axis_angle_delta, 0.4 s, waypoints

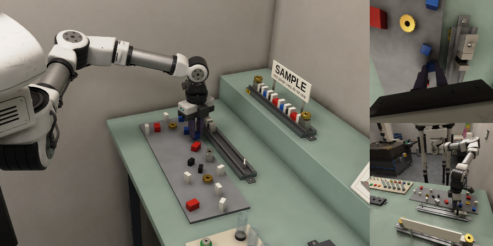R 793 47 34, 1 0 -100, 99 -10 1, 19. Base. Camera 5 -752 751, 58 63 -52, 74 -67 1

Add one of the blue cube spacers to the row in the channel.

position: 1.7 -0.9 5.0; rotation: 0.00 -0.01 -1.00 7.0; gripper: 1.1
base: -0.1 0.0 0.0
